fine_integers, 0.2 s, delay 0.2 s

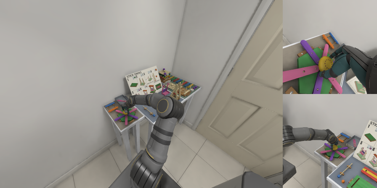R 478 -219 829, 0 0 -100, 100 1 0, 32, tips 13 6 105, 13 65 106, 5 37 53. Base. Camera -1 94 1440, 54 -58 -60, -73 -68 0
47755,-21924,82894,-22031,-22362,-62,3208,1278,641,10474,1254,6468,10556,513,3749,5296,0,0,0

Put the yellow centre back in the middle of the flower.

47794,-22036,82324,-22038,-22365,-36,1682,1303,2095,10389,1390,5091,10345,514,3706,5321,-14,-5,0
